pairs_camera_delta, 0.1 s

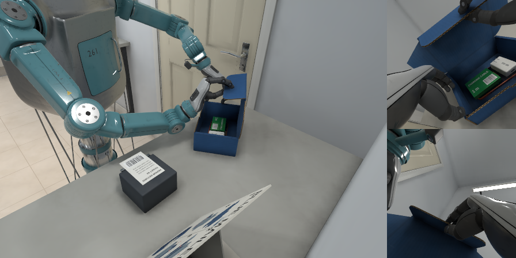R 118 -142 797, 97 -12 21, 3 -81 -58, 0, tips 13 40 124, 20 52 124, 2 54 126. L 89 -124 974, -4 89 46, -98 -13 15, 50, tips 15 -14 124, 21 -79 126, 4 -80 125. Base. Camera 555, 3 -82 -58

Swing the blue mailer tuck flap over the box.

R: position x=+6 y=+13 z=+6 rotation rx=-0.6 ry=+1.3 rz=-1.4 thumb thumb_x=+5 thumb_y=+29 thumb_z=-14 index index_x=+0 index_y=-20 index_z=-10 middle middle_x=+4 middle_y=-14 middle_z=-8 | L: position x=-1 y=+6 z=+3 rotation rx=+0.0 ry=+0.0 rz=-0.3 grip=-1 thumb thumb_x=+4 thumb_y=+0 thumb_z=+0 index index_x=+0 index_y=+0 index_z=+0 middle middle_x=+0 middle_y=+0 middle_z=+0 | base forward=+0 left=+0 turn_left=+0.0
